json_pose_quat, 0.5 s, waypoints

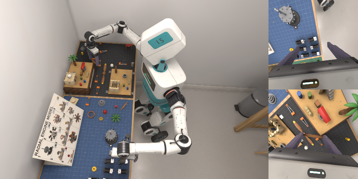R 451 -424 149, 4 5 -100, 36 -93 -3, 91. L 480 421 168, 0 0 -100, -88 47 0, 128. Base. Camera 538 615 1314, -23 -48 -85, -93 37 4
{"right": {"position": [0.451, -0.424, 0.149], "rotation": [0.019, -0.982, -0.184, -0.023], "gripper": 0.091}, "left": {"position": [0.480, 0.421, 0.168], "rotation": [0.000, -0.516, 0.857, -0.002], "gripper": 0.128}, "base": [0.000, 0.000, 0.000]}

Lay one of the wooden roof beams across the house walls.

{"right": {"position": [0.385, -0.251, 0.133], "rotation": [0.058, -0.900, -0.430, -0.026], "gripper": 0.081}}
